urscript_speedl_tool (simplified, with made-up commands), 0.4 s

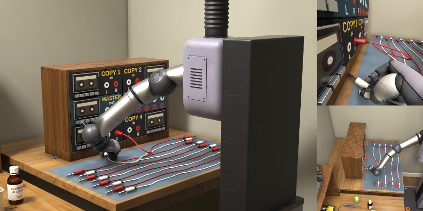R -195 522 1734, -31 73 61, 89 0 46, 6, tips 13 25 105, 13 52 106, 6 36 62, -8 34 55. Base. Camera 1334, 0 19 98, 100 0 0

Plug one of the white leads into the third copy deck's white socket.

speedl(in_tool([0.000, 0.000, 0.000, 0.00, 0.00, 0.00]), a=5)
rq_move(255)
set_thumb([0.002, 0.020, -0.006])
set_index([0.005, -0.023, -0.008])
set_middle([0.000, 0.000, 0.000])
set_ring([0.000, 0.000, -0.003])
set_base([0.000, 0.000, 0.000])
